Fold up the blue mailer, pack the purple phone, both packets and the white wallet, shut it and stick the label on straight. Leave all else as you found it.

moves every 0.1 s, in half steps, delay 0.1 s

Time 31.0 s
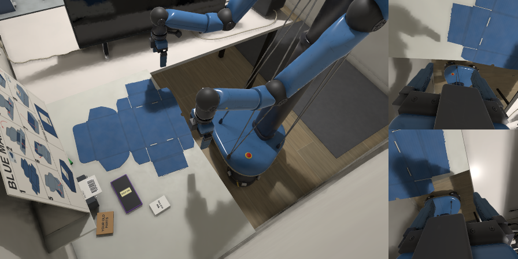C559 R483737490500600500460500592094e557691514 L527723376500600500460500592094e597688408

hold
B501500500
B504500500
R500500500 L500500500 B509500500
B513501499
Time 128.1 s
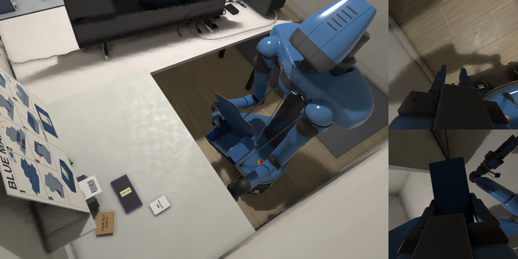C559 R573817439500471404552582475077e646844526 L586877363479598502513501599034e657846410

R500462500e502462501 L500462500e500462500
R500456500e500458500 L500456500e500460500
R500452500e500458500 L500452500e498458499
R500450500e500458500 L502450501e498458499
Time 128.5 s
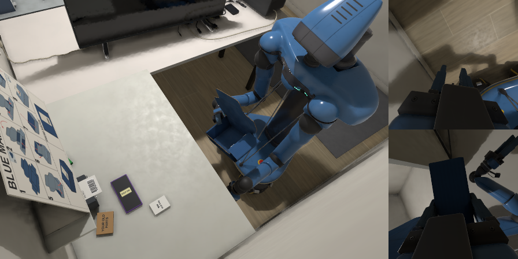C559 R573808439500471404552582475077e645836526 L586868363479598502513501599034e657838410

R500452500e500458500 L502454501e498458499
R502454501e500458500 L500456500e498458499
R500458500e502458501 L500458500e500458500
R500458500e500458500 L500458500e500458500
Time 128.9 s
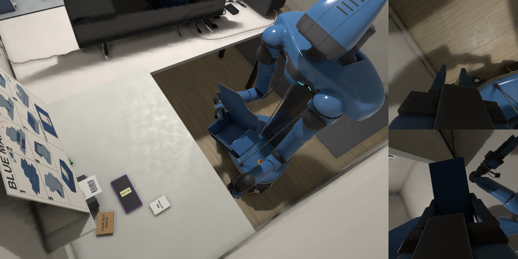C559 R573798439500471404552582475077e645826526 L586858363479598502513501599034e656829410

R500456500e500458500 L500458500e500458500
R500456500e500458500 L500456500e500458500
R500458500e500458500 L500460500e500458500
R500458500e502458501 L500460500e500458500
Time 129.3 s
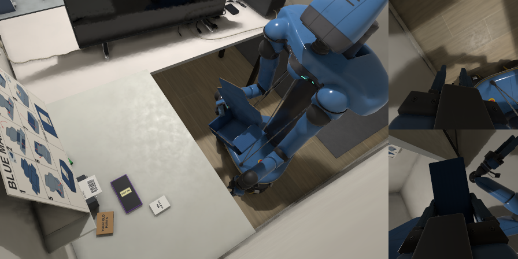C559 R573788439500471404552582475077e645817526 L586848363479598502513501599034e656819410

R500456500e502458501 L500456500e500458500
R500458500e502458501 L500458500e500458500
R500458500e500458500 L500458500e500458500
R502458501e502458501 L500458500e500458500
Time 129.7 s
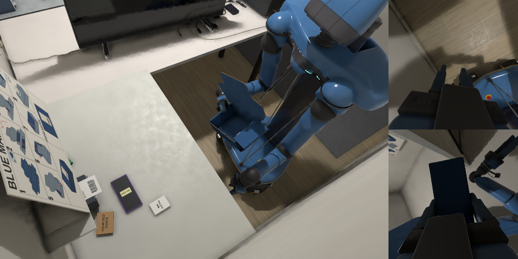C559 R572779439500471404552582475077e645808526 L586839363479598502513501599034e656810410

R502458501e502458501 L500460500e500458500
R500456500e500458500 L500458500e500458500
R500458500e500458500 L502458501e500458500
R500456500e500458500 L500456500e500458500
